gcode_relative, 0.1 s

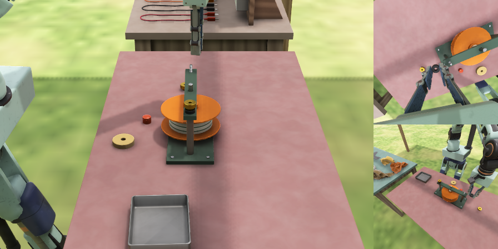R 473 413 185, -1 0 -100, -10 -100 0, 23. Base. Camera 570 -1074 805, -7 86 -50, 100 8 -1

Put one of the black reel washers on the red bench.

G91 G1 X2.1 Y8.3 Z-4.3 A-0.1 B0.3 C-3.8 S0.3
